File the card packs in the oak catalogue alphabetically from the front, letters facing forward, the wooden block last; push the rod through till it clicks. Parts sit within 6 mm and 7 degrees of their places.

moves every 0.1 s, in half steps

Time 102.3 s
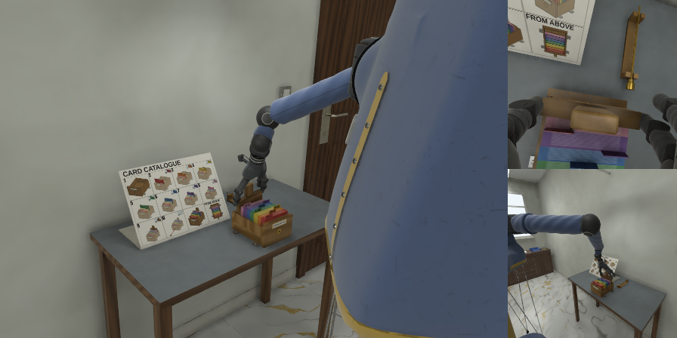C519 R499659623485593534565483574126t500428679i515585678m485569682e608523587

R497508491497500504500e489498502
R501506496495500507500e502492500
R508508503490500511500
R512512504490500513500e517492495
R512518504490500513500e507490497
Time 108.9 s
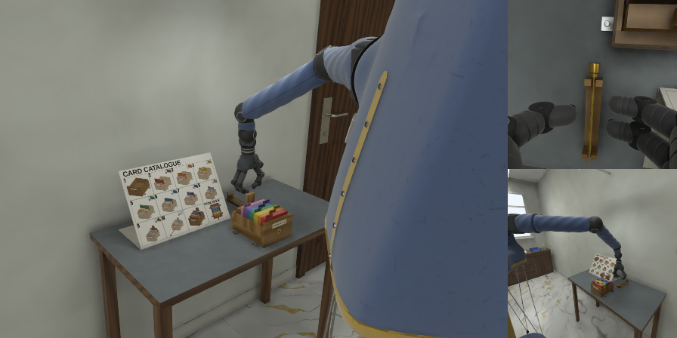C519 R499669658507599507427510433032t500472659i515526660m485526660e566523593

R492518511
R483534519i500495500m500495500
R478546525500498498500t500500499i500499500m500499500
R478550525t500503498i500498499m500498499
R485548520t500499500i500499500m500499500
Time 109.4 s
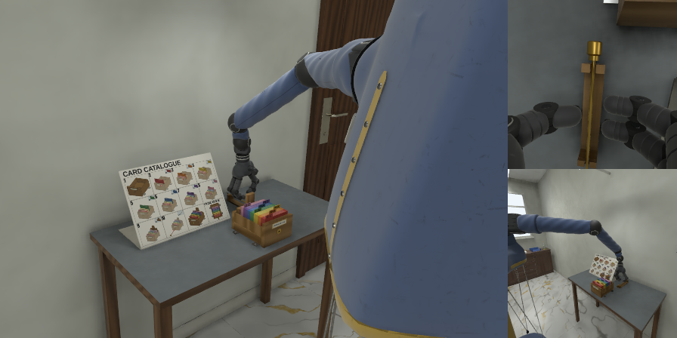C519 R494681664508599506428510432021t500477657i515521659m485521660e551528592

R496542512t500502499i500497499m500497499
R503534505t500500501i500500501m500500501
R506522499t500501501
hold
hold
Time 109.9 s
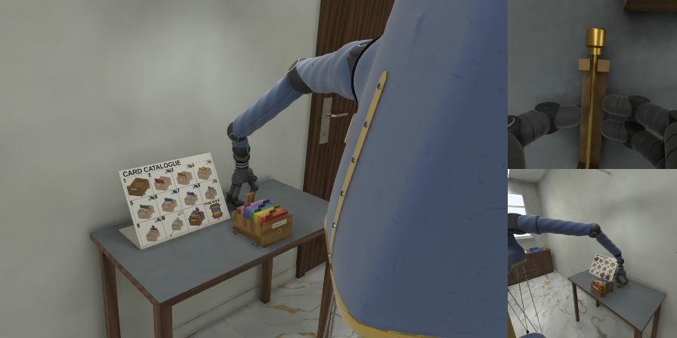C519 R494689666508599507428510432020t500478658i515520660m485520660e544533591

hold
Rt500505500i500495500m500495500
hold
Ri500495500m500495500
Rt500503500i500495500m500495500
Rt500503500i500495500m500495500
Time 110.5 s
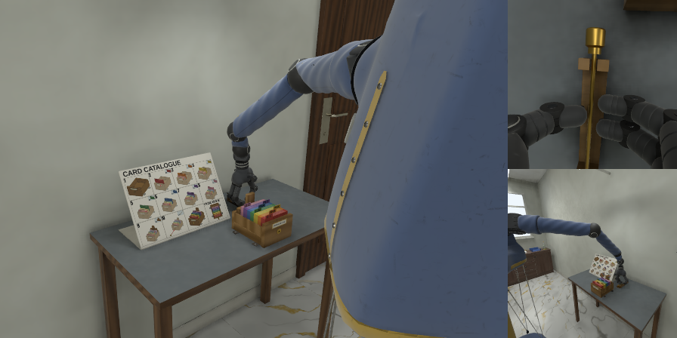C519 R494688666508599507428511432010t500483659i515515660m485515660e544533591

Rt500503500i500495500m500495500
Rt500504500i500495500m500495500
Rt500504500i500495500m500495500
Rt500504500
Rt500501500
